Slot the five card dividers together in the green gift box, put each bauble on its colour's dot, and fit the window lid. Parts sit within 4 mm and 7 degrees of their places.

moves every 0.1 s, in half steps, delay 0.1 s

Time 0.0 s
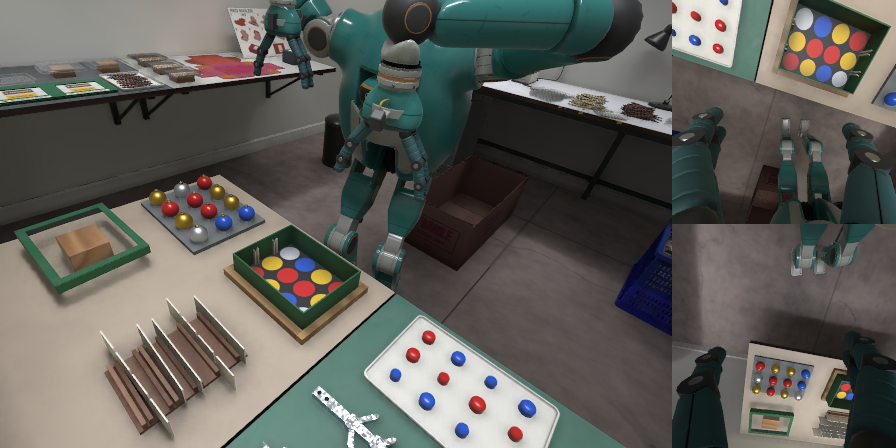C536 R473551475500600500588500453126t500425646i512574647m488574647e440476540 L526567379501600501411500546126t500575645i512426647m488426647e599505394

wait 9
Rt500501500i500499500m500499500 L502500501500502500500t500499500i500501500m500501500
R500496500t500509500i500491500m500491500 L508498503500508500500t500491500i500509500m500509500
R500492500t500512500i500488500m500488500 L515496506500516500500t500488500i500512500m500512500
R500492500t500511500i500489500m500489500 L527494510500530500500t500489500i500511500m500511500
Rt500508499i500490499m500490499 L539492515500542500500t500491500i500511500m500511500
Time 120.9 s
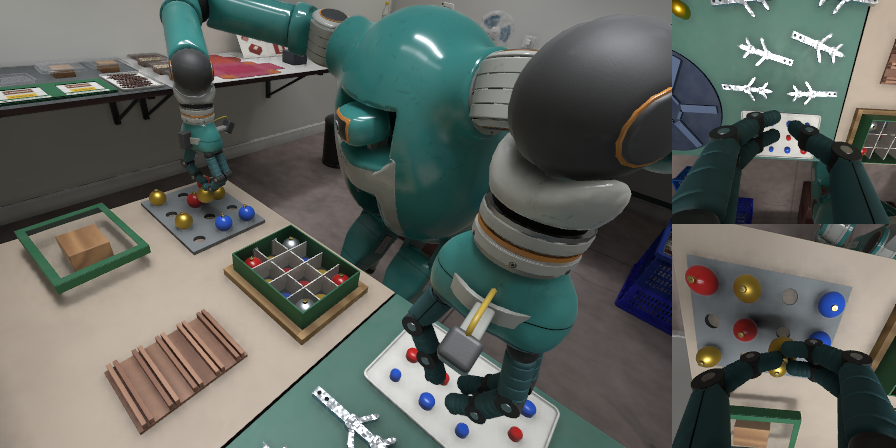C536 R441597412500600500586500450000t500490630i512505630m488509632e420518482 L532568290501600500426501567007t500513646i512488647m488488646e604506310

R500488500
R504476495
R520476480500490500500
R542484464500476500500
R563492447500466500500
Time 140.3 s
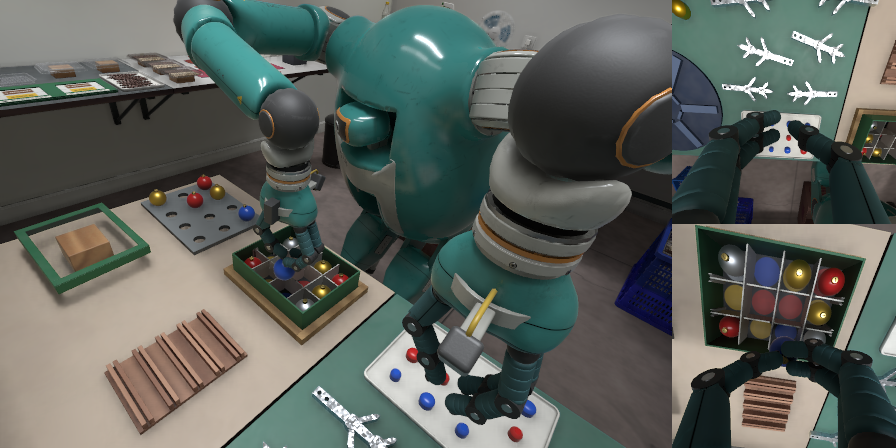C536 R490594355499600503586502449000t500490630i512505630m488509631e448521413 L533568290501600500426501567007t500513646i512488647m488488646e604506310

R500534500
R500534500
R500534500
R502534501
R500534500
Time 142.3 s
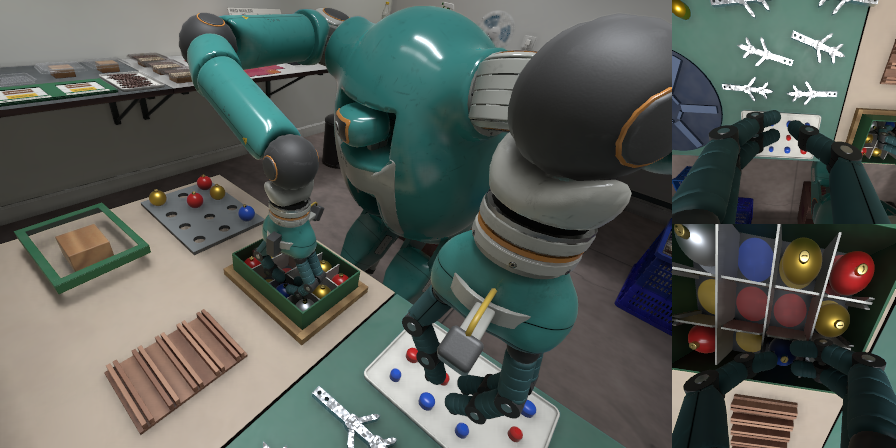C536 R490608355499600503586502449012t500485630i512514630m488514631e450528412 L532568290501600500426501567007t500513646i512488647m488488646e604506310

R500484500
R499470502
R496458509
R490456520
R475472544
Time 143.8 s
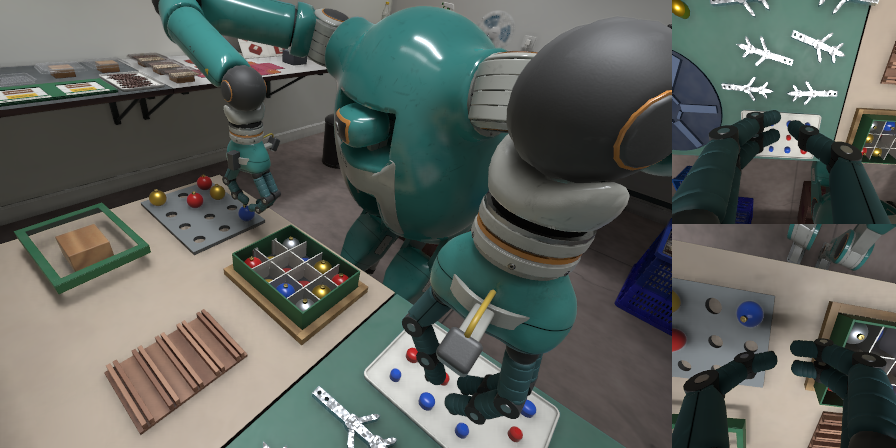C536 R465598402500600500586500449013t500485630i512514630m488514630e423517456 L532568290501600500426501567007t500513646i512488647m488488646e604506310

R473528552
R486534525
R495534506
R500526500
R500514500
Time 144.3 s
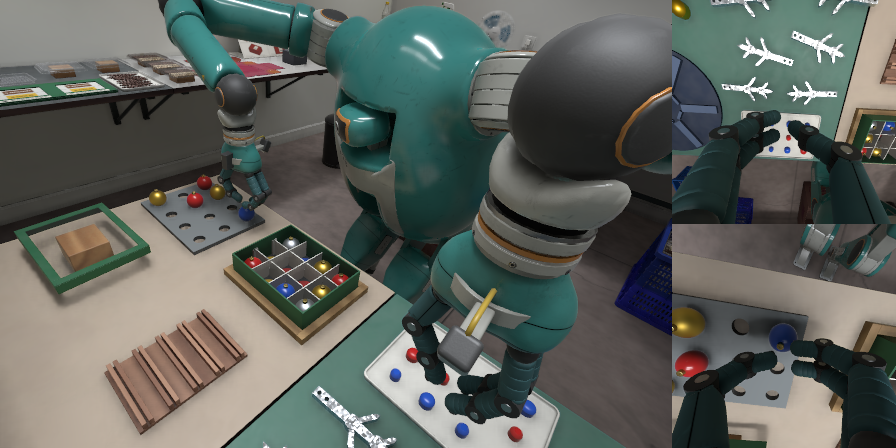C536 R460606411500600500586500449013t500485630i512514630m488514630e420519468 L532568290501600500426501567007t500513646i512488647m488488646e604506310

R500506500
hold
hold
R500506500t500506500i500496500m500496500
R500512500i500495500m500495500
hold
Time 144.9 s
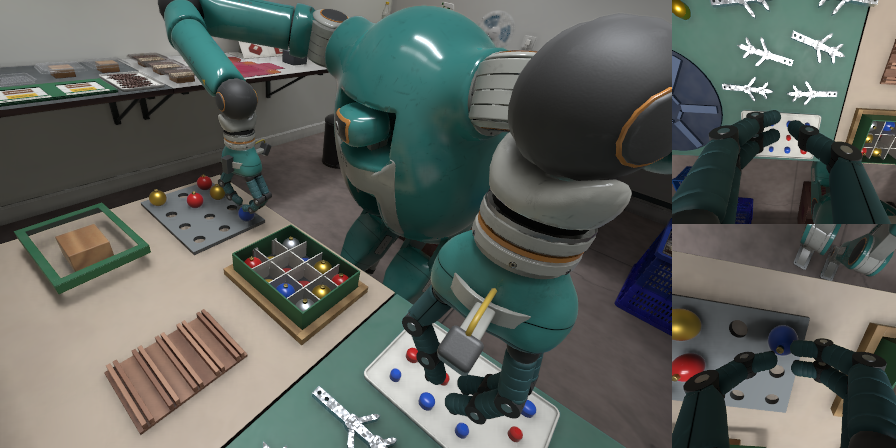C536 R460607411500600500586500449011t500485630i512514630m488514630e420521468 L532568290501600500426501567007t500513646i512488647m488488646e604506310

Rt500504500i500495500m500495500
R500502500t500498500i500495500m500495500
Ri500500501m500495500
Rt500500499i500500499m500500499
Rt500503498m500501499
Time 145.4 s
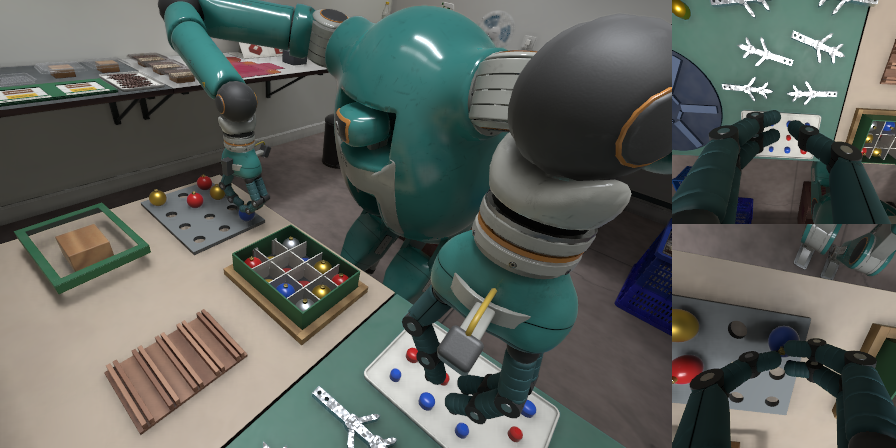C536 R460608411500600500586500449002t500488630i512508630m488507631e420521468 L532568290501600500426501567007t500513646i512488647m488488646e604506310

Rt500503499i500500499
Ri500499500
Ri500498500m500499500
R500498500
R500490500
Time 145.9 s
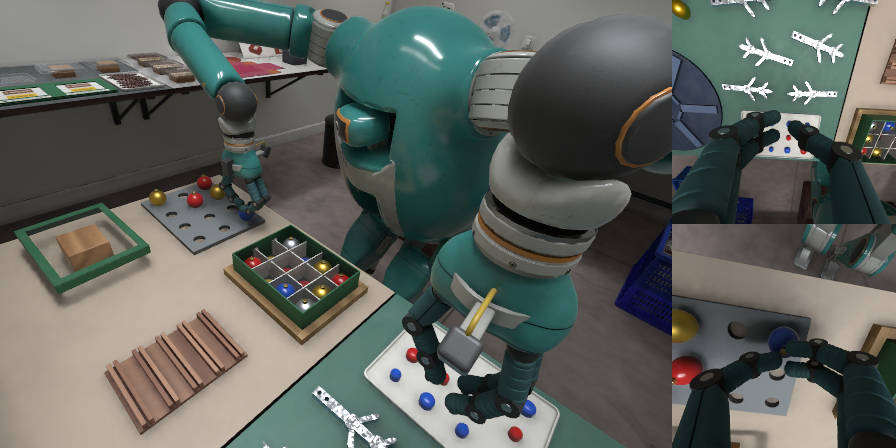C536 R460608411500600500586500449002t500490629i512509630m488507630e420522468 L532568290501600500426501567007t500513646i512488647m488488646e604506310

R500478500
R500462500
R498454499
R498460499
R500470500
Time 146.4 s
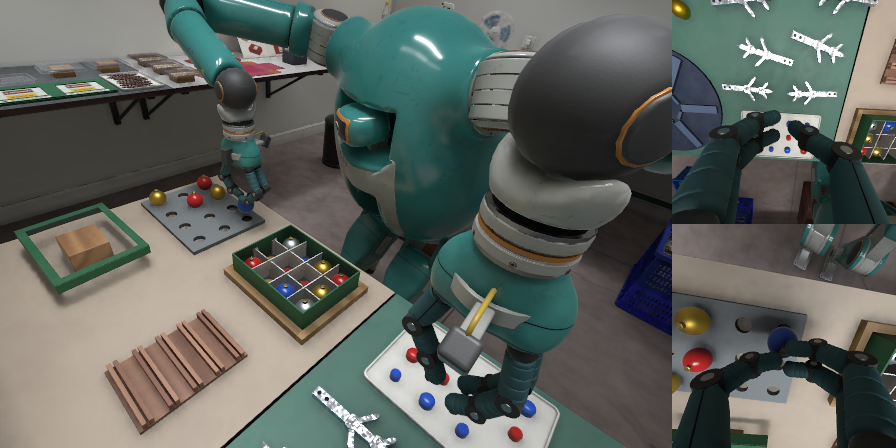C536 R460601411500600500586500449001t500490629i512509631m488506630e420517470 L532568290501600500426501567007t500513646i512488647m488488646e604506310

R500484500
Ri500497498
hold
hold
R501488498
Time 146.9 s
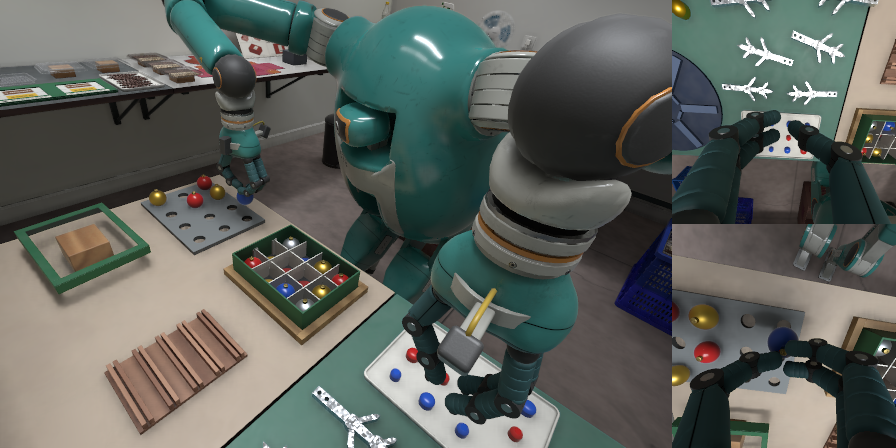C536 R460597411500600500586500449001t500490629i512509631m488506630e421515470 L532568290501600500426501567007t500513646i512488647m488488646e604506310

R505474496e504478498
R519474482
R538482463500502500500
R559490445500506500500
R573496430499506502500
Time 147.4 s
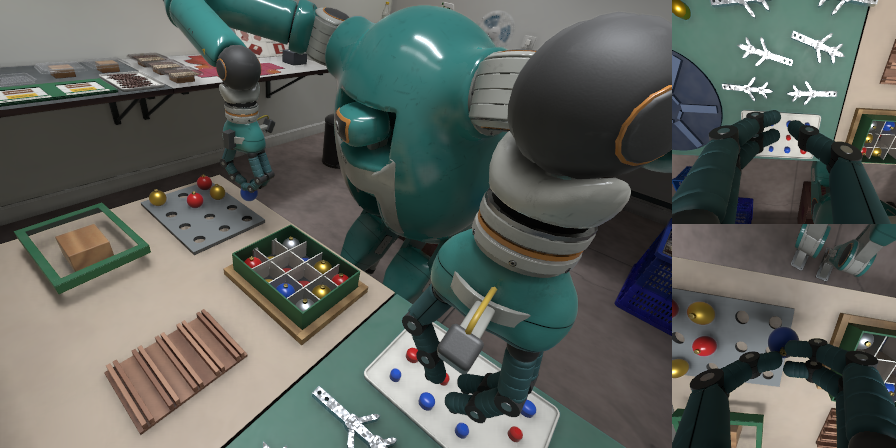C536 R464592408500600500586500448001t500490629i512509630m488506630e422512465 L532568290501600500426501567007t500513646i512488647m488488646e604506310

R579500425500506503500e538498381
R581500426500506503500
R579498425499506502500
R577502428500506500500
R564504438499506502500
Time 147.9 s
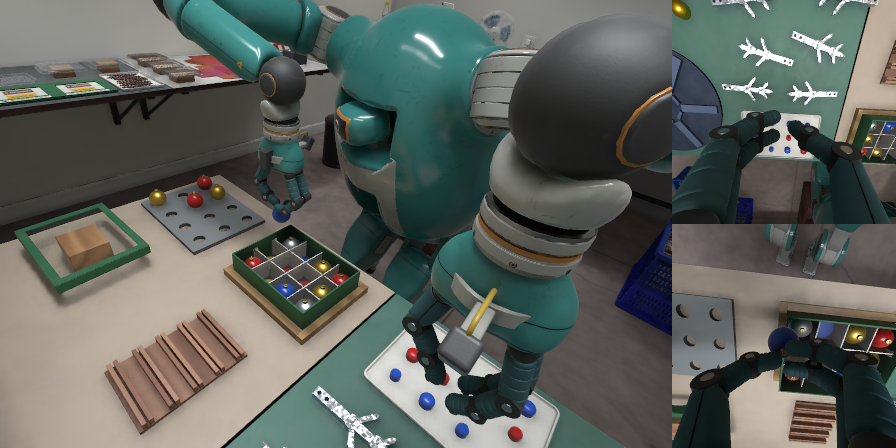C536 R484592388498600501582502444001t500490629i512509630m488506630e432513435 L533568290501600500426501567007t500513646i512488647m488488646e604505310

R551510453497506500500
R529520475e524510468
R512528491
R501532498
R499534502
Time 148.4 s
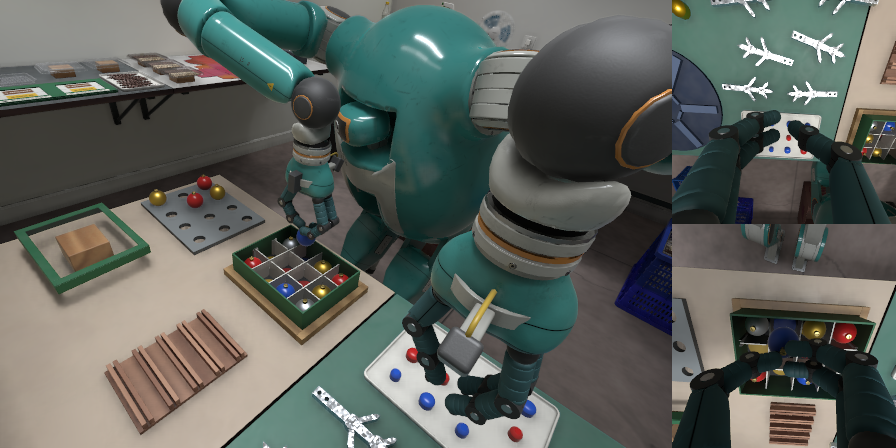C536 R496596378497600500580502440001t500490629i512509630m488506630e441516422 L533568290501600500426501567007t500513646i512488647m488488646e604506310

R499534502
R500534500
R500536500
R500532500
R500520500
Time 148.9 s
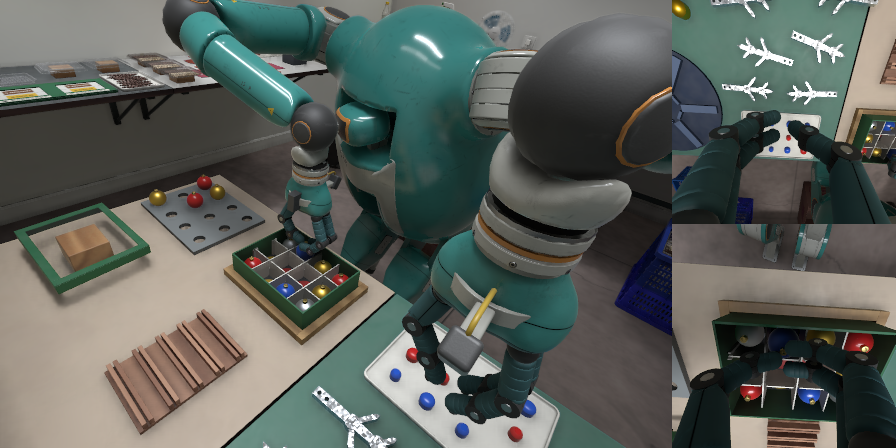C536 R495605378497600500580502440001t500490629i512509630m488506630e441522420 L532568290501600500426501567007t500513646i512488647m488488646e604506310

hold
hold
hold
Rt500501500i500498499
Rt500501500i500499500
Rt500498500i500502500m500502500
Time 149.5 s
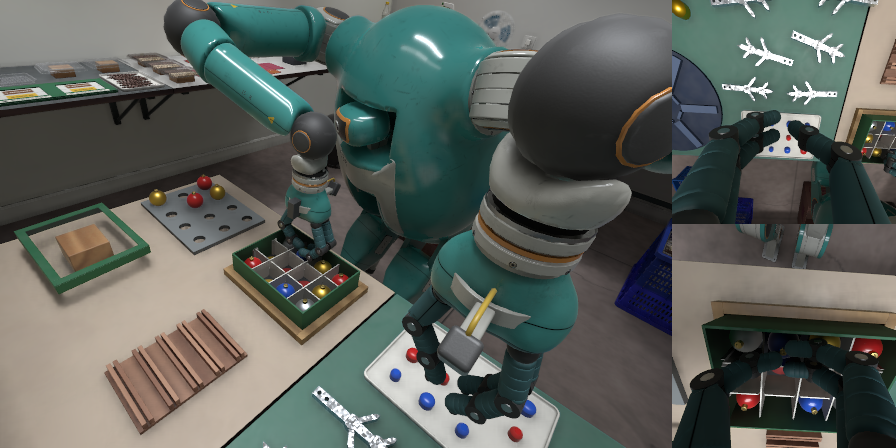C536 R495608378497600500580502440001t500490629i512509630m488506630e441524420 L532568290501600500426501567007t500513646i512488647m488488646e604506310

Rt500497500i500503500m500503500
Rt500495500i500505500m500506500
Rm500506501
Rm500505501
hold
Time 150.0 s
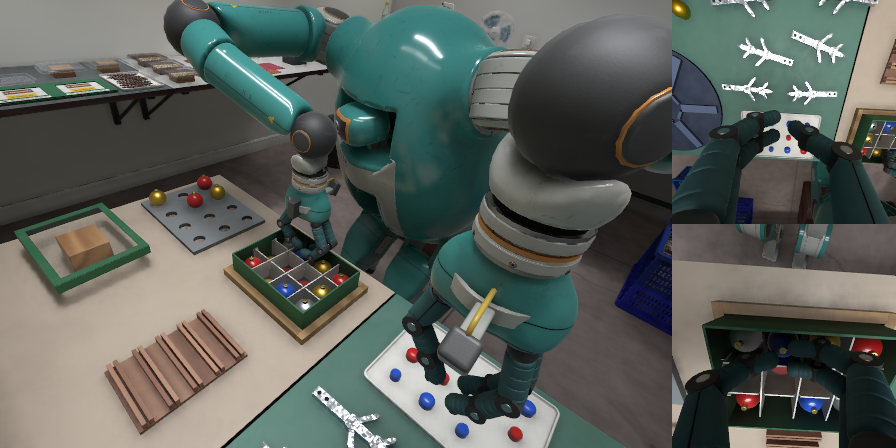C536 R495608378497600500580502440009t500486630i512513631m488511630e441524420 L532568290501600500426501567007t500513646i512488647m488488646e604506310

R500492500
R500480500
R498466503
R494456508
R480460520500498500500e484466525
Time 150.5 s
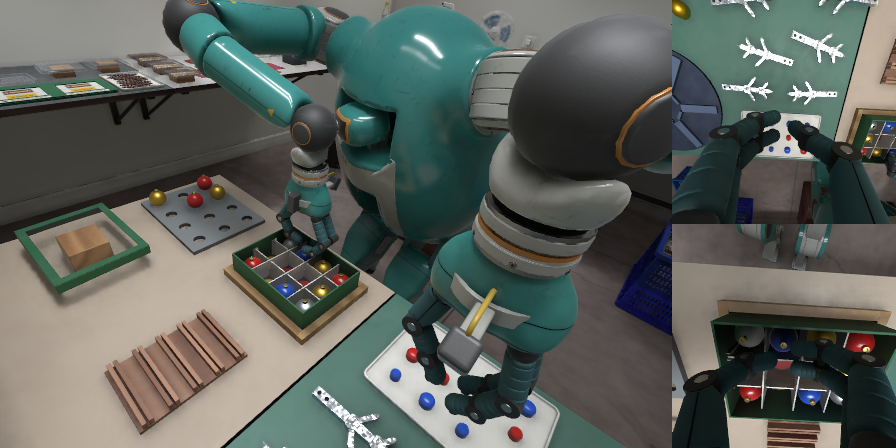C536 R495604378497600500580502440012t500485629i512514631m488514630e441521421 L532568290501600500426501567007t500513646i512488647m488488646e604506310

R461478538
R446494555501498498500
R433502565501496498500
R429502571501496498500
R427500573501496498500e454490598
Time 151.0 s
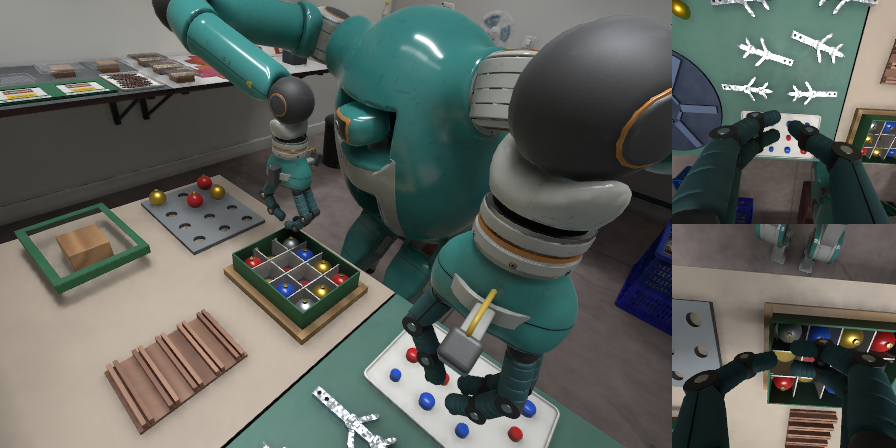C536 R484598389498600499582501442012t500485629i512514631m488514630e431516435 L532568290501600500426501567007t500513646i512488647m488488646e604506310

R427500573502496501500e462486599
R427500573502496501500e469488607
R427500573500496500500e477488613
R427504573501496498500e484492614
R427502573501496498500e493494615
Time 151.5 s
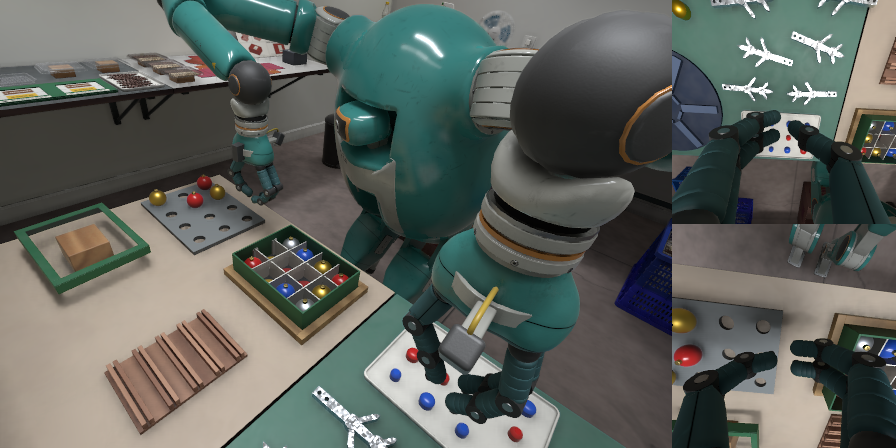C536 R465598409499600499584501445012t500485629i512514631m488514630e422513463 L532568290501600500426501567007t500513646i512488647m488488646e604505310

R427498573e504488614
R429500571502496501500
R431502571503496500500
R443510559501496498500
R457522543
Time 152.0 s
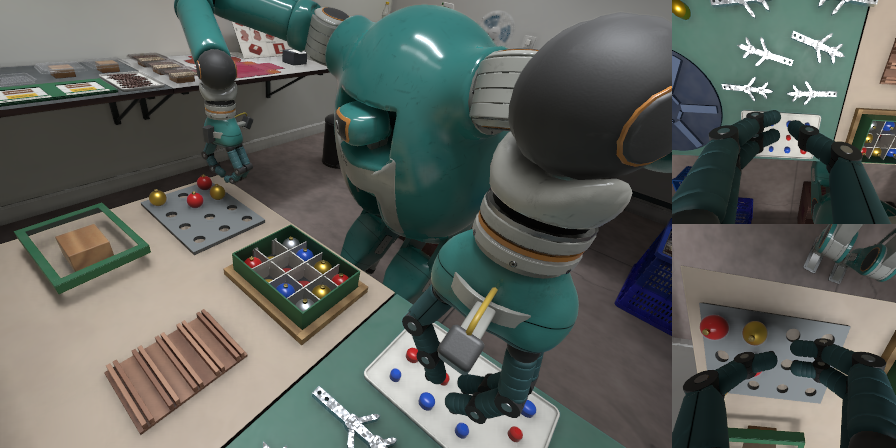C536 R446599428500600500586500448012t500485629i512514631m488514630e423511493 L532568290501600500426501567007t500513646i512488647m488488646e604506310

R475532524
R490532510
R499526502
R500518500
R501510498
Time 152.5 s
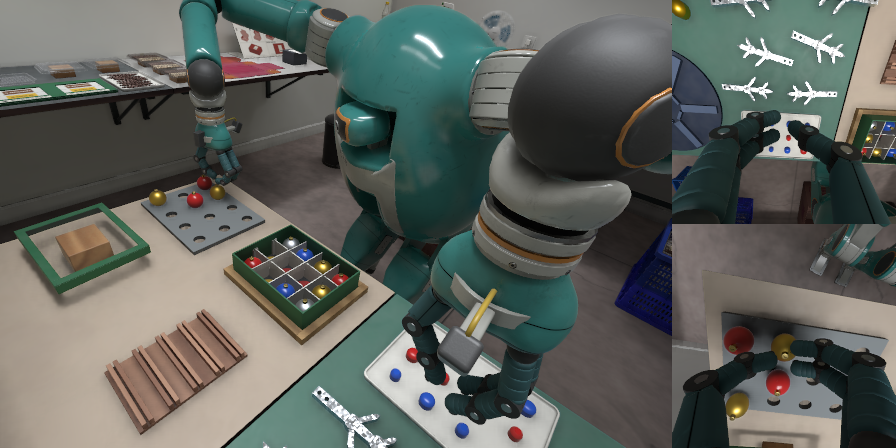C536 R440606434501600500586499449012t500485629i512514631m488514630e425514500 L532568290501600500426501567007t500513646i512488647m488488646e604506310

R501504498
R500502500
hold
hold
R500504500t500506500i500495500m500495500
R500508497
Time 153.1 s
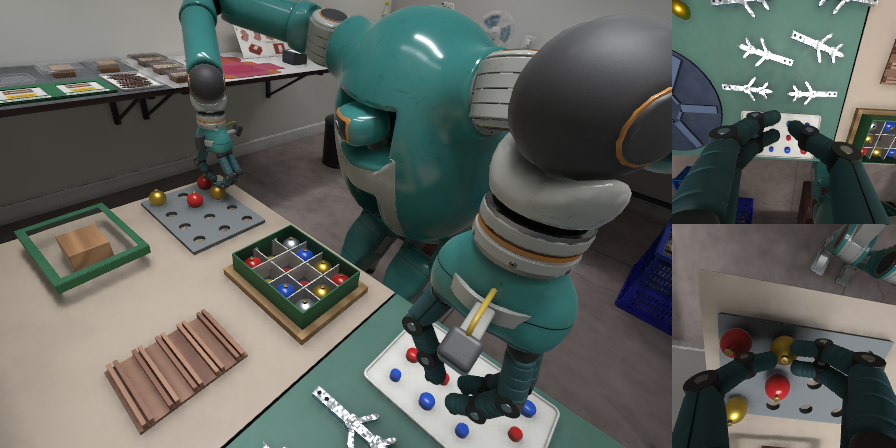C536 R440607434500600500586499449012t500485629i512514631m488514630e424515499 L532568290501600500426501567007t500513646i512488647m488488646e604506310

Rt500506500i500495500m500495500
R500502500t500504500i500495500m500495500
Rt500499500i500495500m500499500
Rt500499499i500500499
Rt500501498i500500499m500498498
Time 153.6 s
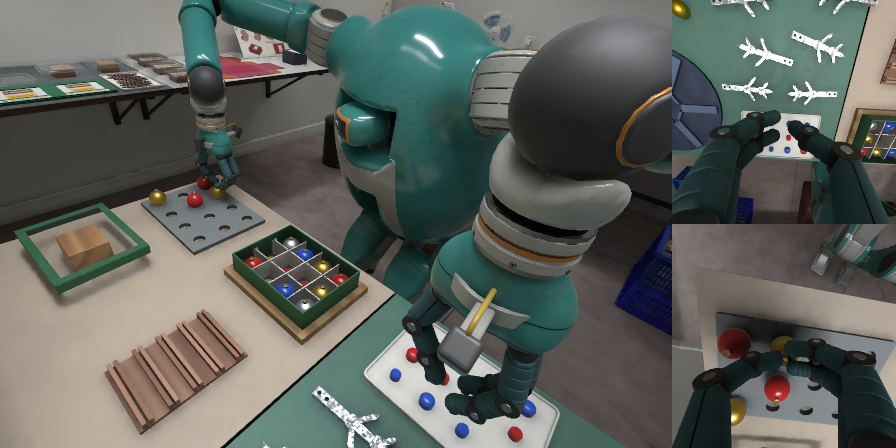C536 R440608434500600500586500449001t500490630i512507631m488509631e424516499 L532568290501600500426501567007t500513646i512488647m488488646e604506310

hold
Rt500502499i500499500m500498499
hold
hold
hold
R500490500
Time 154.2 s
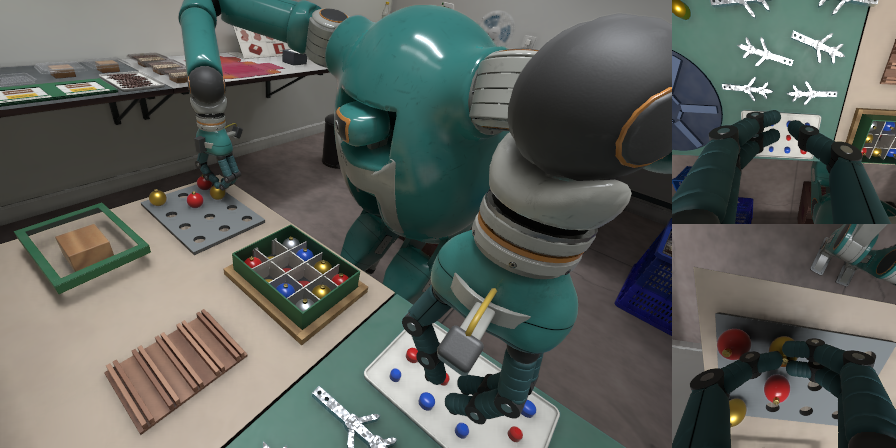C536 R440608434500600500586499449001t500490629i512507630m488509631e424516499 L532568290501600500426501567007t500513646i512488647m488488646e604506310

R500478500
R500462500
R500454500
R500458497
R498470499
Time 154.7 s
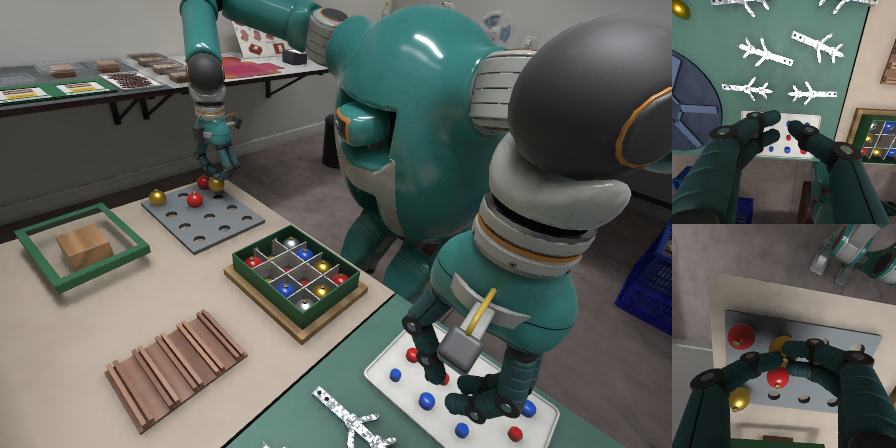C536 R440601434500600500586499449001t500490629i512507630m488509631e425513501 L532568290501600500426501567007t500513646i512488647m488488646e604506310

R500484500
hold
hold
hold
R498488499
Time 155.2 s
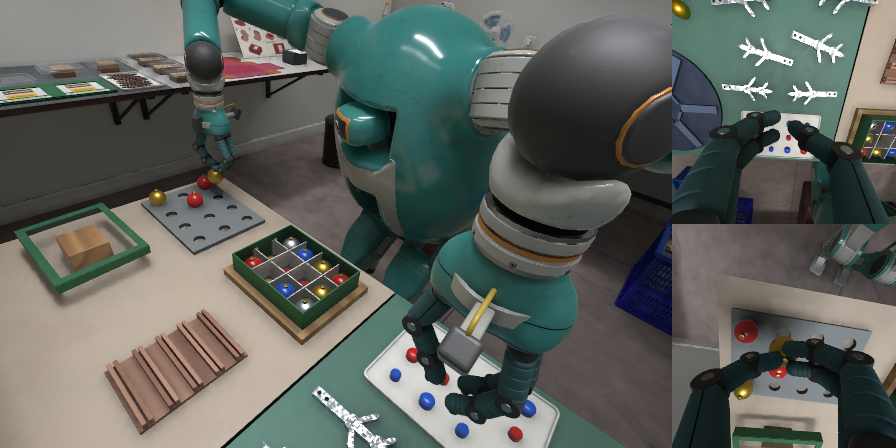C536 R440597434500600500586499449001t500490629i512507630m488509631e426511502 L532568290501600500426501567007t500513646i512488647m488488646e604506310

R502476494e504484495
R512474477
R527482455
R540490430502500501500
R551498416
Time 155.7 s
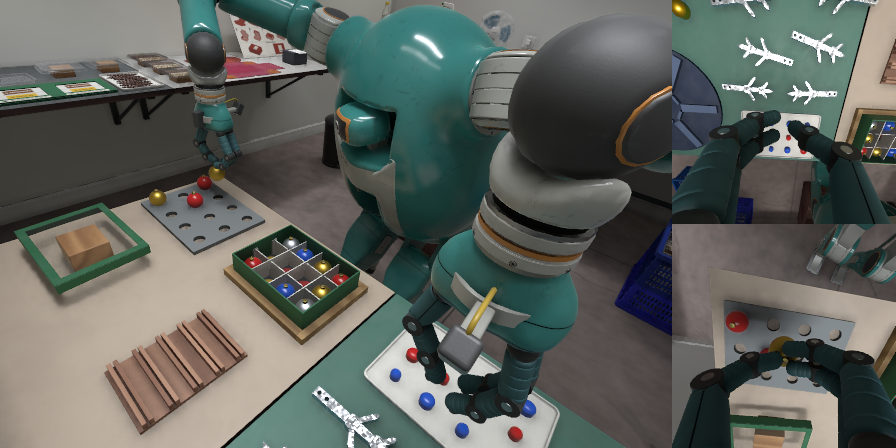C536 R444592427500600500586500449001t500490629i512506630m488509631e425508498 L533568290501600500426501567007t500513646i512488647m488488646e604506310

R554500408e485498384
R554500408e496498382
R556500407e506504379
R556500407500500500500e514508382
R556500407e522510388
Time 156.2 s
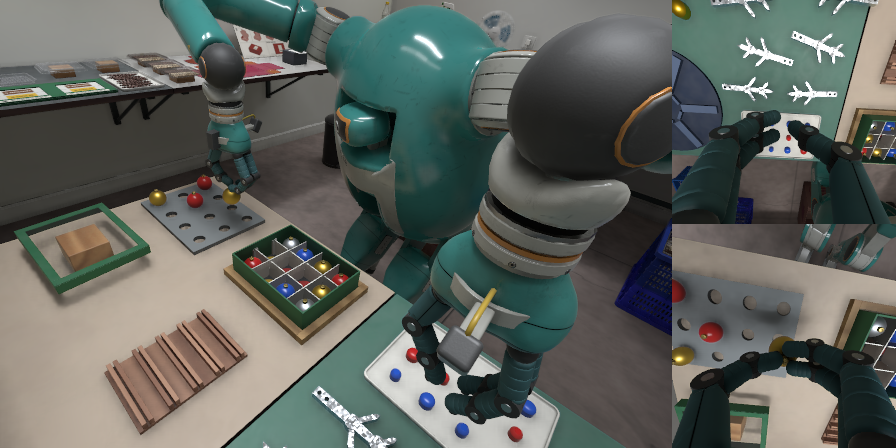C536 R458592403500600501586501449001t500490629i512506630m488509631e422509466 L532568290501600500426501567007t500513646i512488647m488488646e604506310

R554498408500500500500e531508393
R556500409e536508399
R556502409e544510403
R554500408500500500500e549510409
R551500413e551514416
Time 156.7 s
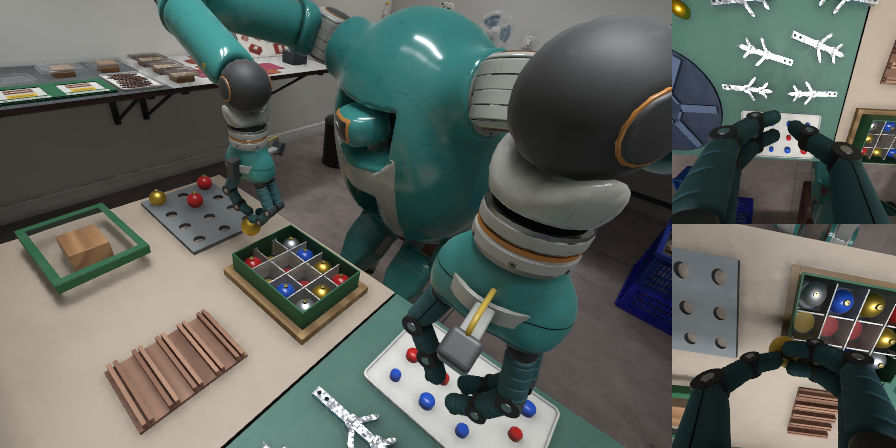C536 R473592378499600502586502449001t500490629i512506630m488509631e431511438 L532568290501600500426501567007t500513646i512488647m488488646e604506310

R544506428e546516432
R533510443
R518520466
R506530489500500500500
R500532500
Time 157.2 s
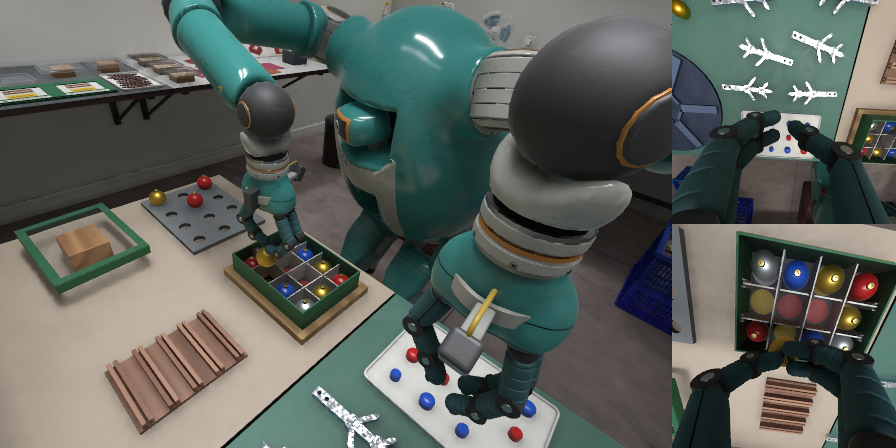C536 R482595363499600503586502449001t500490629i512506630m488509631e441516421 L533568290501600500426501567007t500513646i512488647m488488646e604506310

R500534500
R500534500
R500534500
R502534501
R500532500
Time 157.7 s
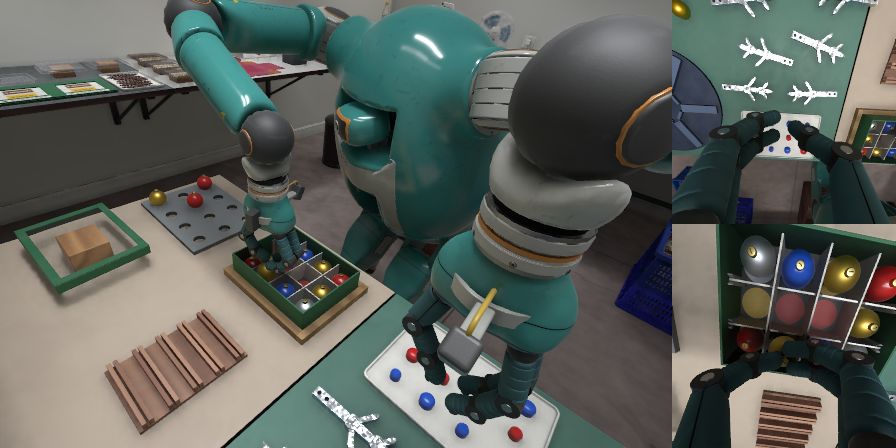C536 R482604363499600503586502449001t500490629i512506630m488509631e442521420 L532568290501600500426501567007t500513646i512488647m488488646e604506310

R500520500e502506497
hold
hold
hold
Rt500501500
Rm500499500
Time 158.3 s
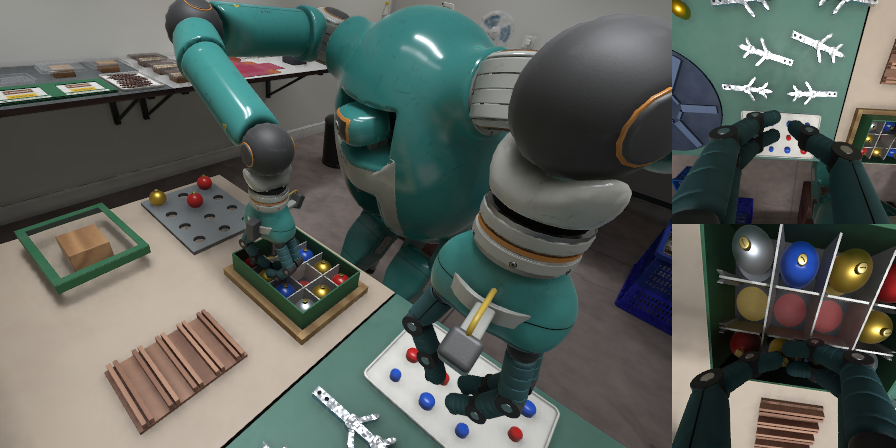C536 R482608363499600503586502449001t500490629i512506630m488509631e442523419 L532568290501600500426501567007t500513646i512488647m488488646e604506310

Rt500499500i500501500m500501500
Rt500498500i500503500m500503500
Rt500496500i500504500m500504500
Rt500495500i500507500m500505500
Rm500503500
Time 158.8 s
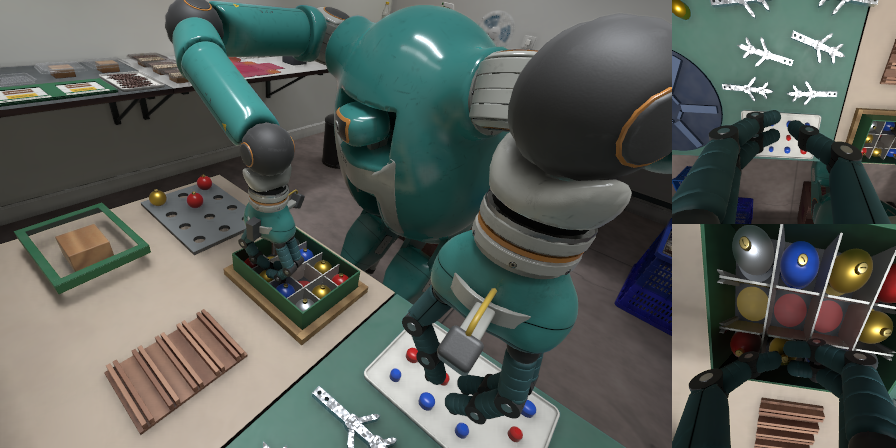C536 R482608363499600503586502449005t500488629i512509630m488511631e442523419 L532568290501600500426501567007t500513646i512488647m488488646e604506310

Rt500498500
R500498500
R500486500
R499472502
R494460505
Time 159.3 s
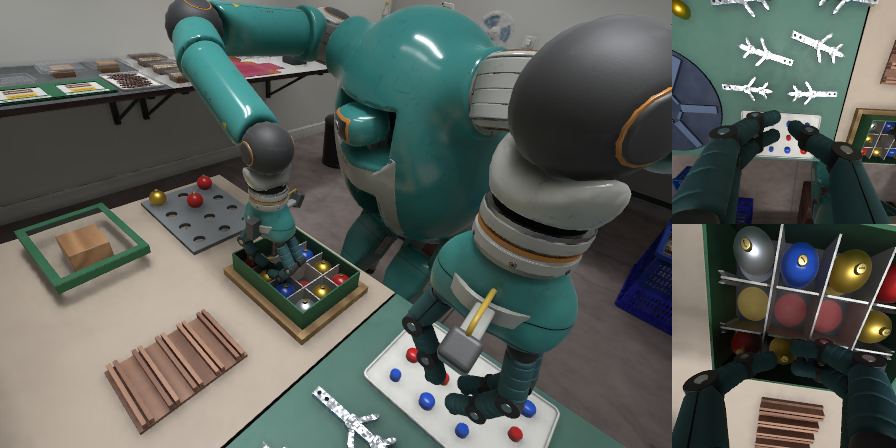C536 R482606363499600503586502449012t500485629i512514630m488514631e442523419 L532568290501600500426501567007t500513646i512488647m488488646e604506310

R484456511
R464470525
R445488543e460482553
R428498556e452486567
R419500561e450488580
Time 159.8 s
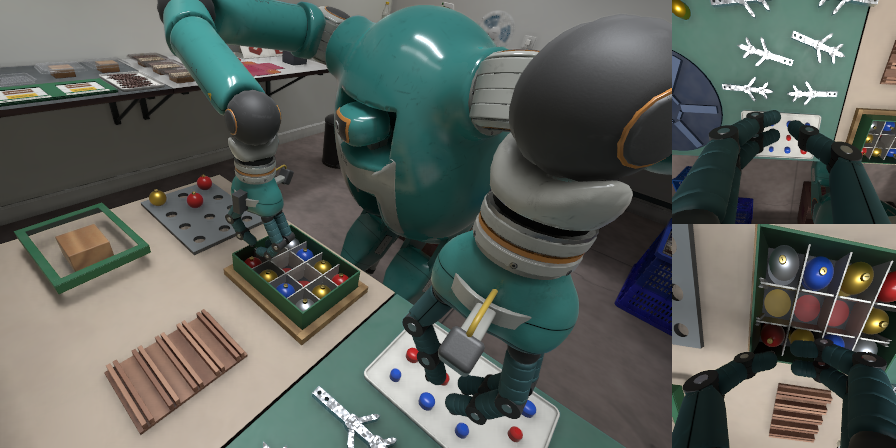C536 R474598368499600502586502449012t500485629i512514630m488514631e436517427 L533568290501600500426501567007t500513646i512488647m488488646e604506310

R417502563500500500500e454496581
R416500562e459490587
R416504565500500500500
R416498565
R418502566
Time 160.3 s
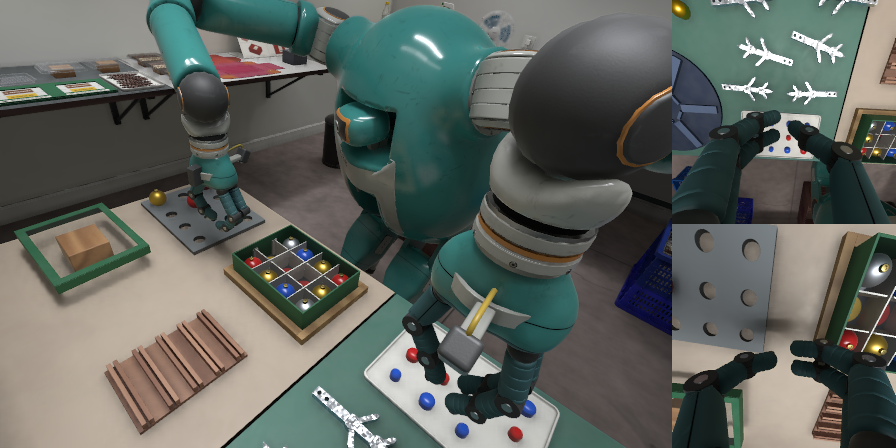C536 R452598385499600501586501449012t500485629i512514630m488514631e425515449 L532568290501600500426501567007t500513646i512488647m488488646e604506310

R417500563500500500500
R417502563e487496583
R416500562e493492575
R416500565500500500500e497494573
R416500565e501496568
